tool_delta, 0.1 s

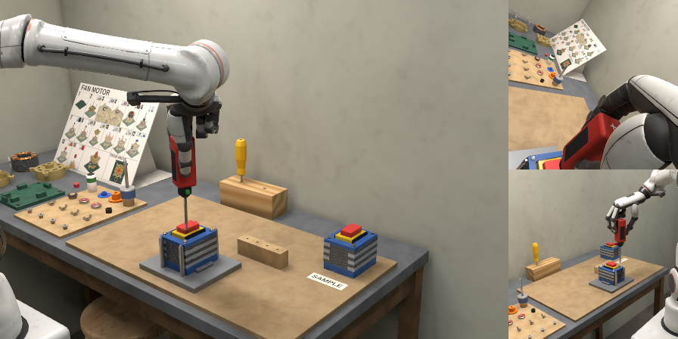R -153 410 1238, -5 97 22, -18 -23 96, 38, tips 22 36 176, 34 92 178, 8 98 178, -14 61 80, -31 59 72. Base. Camera 1496, -1 33 94, 100 2 0

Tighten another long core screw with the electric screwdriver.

R507494503500501503484t504548481i496474491m500480493r500500500l501500501 B500500500
